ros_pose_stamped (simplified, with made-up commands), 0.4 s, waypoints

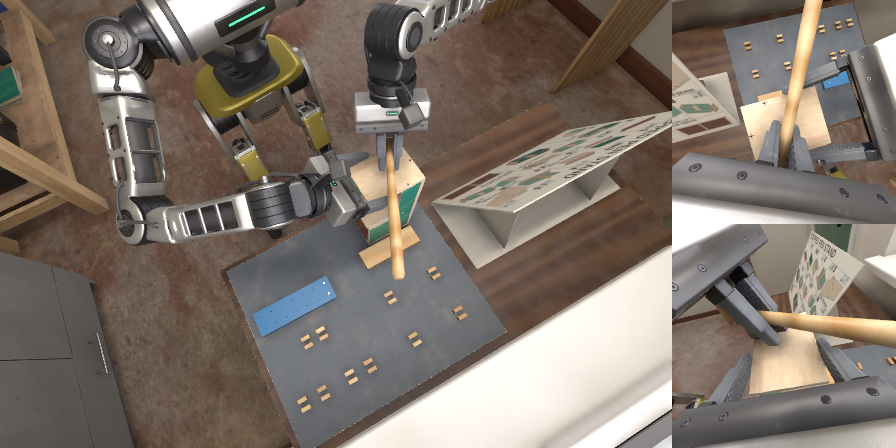R 467 33 253, 6 88 -48, 100 -7 -1, 86. L 463 62 274, 34 -20 -92, -55 -84 -2, 12. Base. Camera 686 -160 806, -32 15 -94, 56 83 -6
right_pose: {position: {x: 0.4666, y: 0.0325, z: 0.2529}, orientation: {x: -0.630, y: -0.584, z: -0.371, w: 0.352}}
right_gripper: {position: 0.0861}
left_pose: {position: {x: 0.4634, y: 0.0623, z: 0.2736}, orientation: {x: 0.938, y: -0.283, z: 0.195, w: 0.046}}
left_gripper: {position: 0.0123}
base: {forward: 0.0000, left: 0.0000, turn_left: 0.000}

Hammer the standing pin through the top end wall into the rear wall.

right_pose: {position: {x: 0.4674, y: 0.0334, z: 0.2512}, orientation: {x: -0.630, y: -0.585, z: -0.372, w: 0.350}}
right_gripper: {position: 0.0782}
left_pose: {position: {x: 0.4642, y: 0.0595, z: 0.2738}, orientation: {x: 0.939, y: -0.278, z: 0.195, w: 0.052}}
left_gripper: {position: 0.0000}
base: {forward: 0.0000, left: -0.0001, turn_left: 0.000}
